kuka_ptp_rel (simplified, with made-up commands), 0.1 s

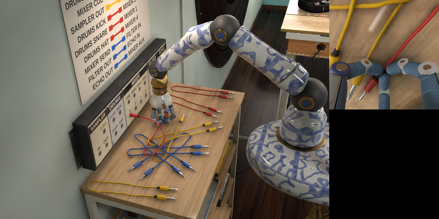R joints 2 51 -4 83 3 47 -14, 597 -47 2, -1 -1 -100, 99 12 -1, 7, tips 0 -11 133, 11 6 134, -10 6 133. Torso joints 582. Base. Camera 90 1079 896, 33 -76 -56, -93 -37 -5

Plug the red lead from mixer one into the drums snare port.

PTP_REL {A1 0.00, A2 -0.06, A3 0.00, A4 0.07, A5 0.00, A6 -0.02, A7 0.00}
GRIP(0.0)
SET_thumb({thumb_x 0.0, thumb_y -1.2, thumb_z -0.4})
SET_index({index_x -1.5, index_y -0.4, index_z -0.5})
SET_middle({middle_x 1.3, middle_y -0.4, middle_z -0.2})
